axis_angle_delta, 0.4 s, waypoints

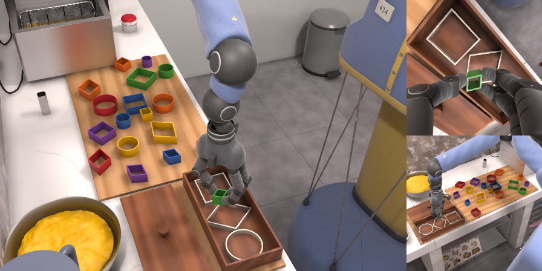R 745 108 107, -2 1 -100, -56 83 2, 21, tips 0 -23 176, 15 21 178, -15 21 178. Base. Camera 1139 753 958, -35 -66 -67, -88 47 0

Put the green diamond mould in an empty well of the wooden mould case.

position: -1.7 1.9 -2.0; rotation: 0.02 0.04 -1.00 5.9; gripper: 0.6; thumb: 0.0 0.3 -0.1; index: 0.0 -0.2 0.0; middle: 0.0 -0.2 0.0
base: 0.0 0.0 0.0
